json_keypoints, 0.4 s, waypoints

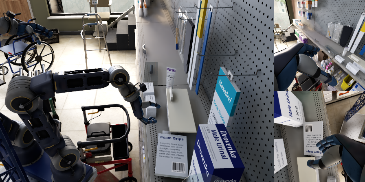R 389 -489 238, 61 -67 -43, -55 4 -83, 43, tips 13 12 105, 18 68 105, 4 66 106, -10 65 102. L 435 62 443, 21 -77 -61, -97 -25 -2, 81, tips 13 10 103, 18 -89 104, 3 -89 105, -11 -90 102. Camera -261 -724 837, 73 36 -58, 43 -90 -1
{"right": {"points": [315.7, -408.6, 290.1, 405.9, -489.7, 264.3, 371.1, -487.4, 212.1], "thumb": [12.7, 11.6, 104.9], "index": [17.6, 67.7, 105.5], "middle": [3.5, 66.2, 105.6], "ring": [-10.3, 64.7, 102.2]}, "left": {"points": [409.9, 153.9, 515.7, 386.1, 49.4, 441.8, 483.6, 74.2, 444.0], "thumb": [12.6, 10.3, 103.3], "index": [17.8, -89.0, 104.3], "middle": [3.3, -89.5, 105.3], "ring": [-10.6, -90.1, 102.1]}}

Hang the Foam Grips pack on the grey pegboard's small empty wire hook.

{"right": {"points": [309.6, -386.4, 207.5, 385.7, -480.8, 188.2, 366.6, -472.1, 140.5], "thumb": [12.7, 16.5, 104.9], "index": [17.5, 63.6, 105.5], "middle": [3.6, 61.6, 105.6], "ring": [-10.3, 60.2, 102.2]}, "left": {"points": [409.8, 154.1, 515.6, 386.1, 49.6, 441.8, 483.6, 74.4, 444.0]}}
